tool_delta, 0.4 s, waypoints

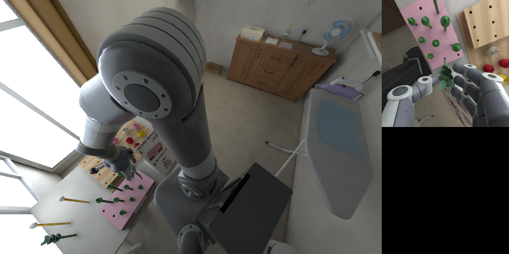R -310 648 196, 0 100 0, -55 0 84, 32, tips 0 -27 175, 30 23 177, 0 28 178, -30 25 177. Base. Camera 1695, 0 82 57, 100 0 0

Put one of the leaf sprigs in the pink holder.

R503495524499500500485t500503500i500500500m500497499r500500500 B500500500
